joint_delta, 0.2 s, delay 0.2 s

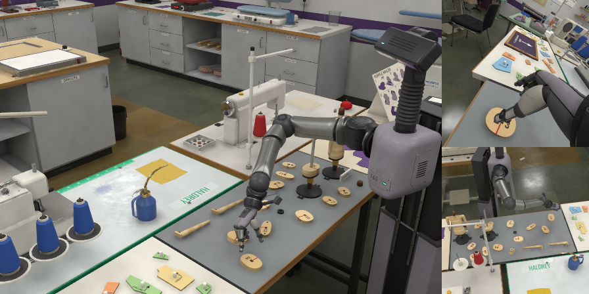R joints 79 64 78 106 66 29 -126, 518 -135 862, -5 40 -92, 99 12 0, 50, tips 13 -5 105, 13 79 107, 5 37 62, -8 34 55. Torso joints 779. Base. Camera 1183 895 1795, -43 -79 -43, -88 48 0

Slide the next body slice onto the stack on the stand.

R437513474454580397356501t500499500i500503499m500500500r500500500 B500500500
